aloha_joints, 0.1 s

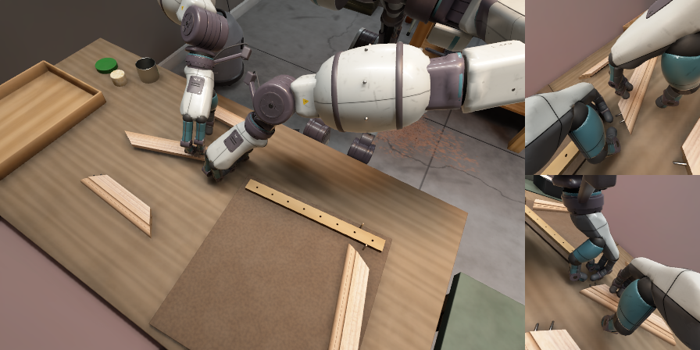R joints 138 65 -105 122 61 -52 49, 724 -223 37, 11 3 -99, 94 32 12, 52, tips 21 22 153, 30 94 155, 6 95 154. L joints 146 20 -117 100 82 -44 68, 742 -132 1, -18 -11 -98, -91 39 12, 3, tips 24 -41 133, 26 -76 136, 9 -54 93. Torso joints 292. Base. Camera 1097 162 640, -49 -28 -83, -53 85 3
[2.541, 0.341, -2.039, 1.751, 1.424, -0.771, 1.183, 0.03, 0.024, -0.041, 0.133, 0.026, -0.076, 0.136, 0.009, -0.054, 0.093, 2.411, 1.141, -1.824, 2.126, 1.069, -0.909, 0.859, 0.44, 0.021, 0.022, 0.153, 0.030, 0.094, 0.155, 0.006, 0.095, 0.154, 0.292, 0.000, 0.000, 0.000]

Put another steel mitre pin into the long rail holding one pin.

[2.535, 0.330, -2.036, 1.739, 1.431, -0.774, 1.180, 0.03, 0.025, -0.041, 0.133, 0.027, -0.075, 0.135, 0.009, -0.054, 0.093, 2.395, 1.112, -1.850, 2.088, 1.118, -0.930, 0.827, 0.45, 0.021, 0.022, 0.153, 0.031, 0.095, 0.156, 0.005, 0.094, 0.156, 0.291, 0.000, 0.000, 0.000]
